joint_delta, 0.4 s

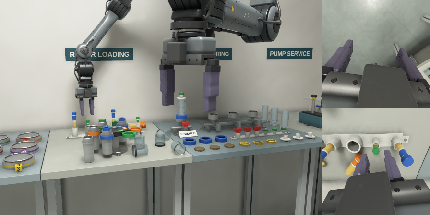R joints -19 60 -23 71 -41 -14 -5, 193 -571 119, 0 1 -100, 94 -33 0, 34. L joints 13 2 4 87 6 -100 -10, 505 295 301, 0 0 -100, 0 -100 0, 94. Torso joints 756. Base. Camera 957 655 394, -71 -68 -18, -69 72 0

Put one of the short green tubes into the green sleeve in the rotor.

R529474482457506498472500
